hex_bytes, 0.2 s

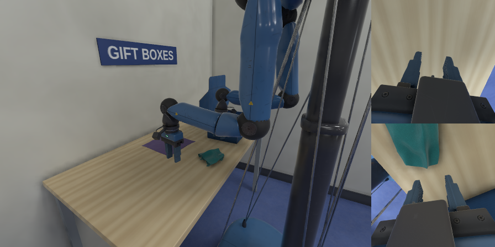R 173 368 894, -7 100 -5, -59 0 81, 44. L -68 372 675, 1 100 0, 69 0 -72, 43. Base. Camera 471, -1 31 95, 100 4 0

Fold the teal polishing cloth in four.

80080080080080080087895E8738637FD81485E8B2800800800
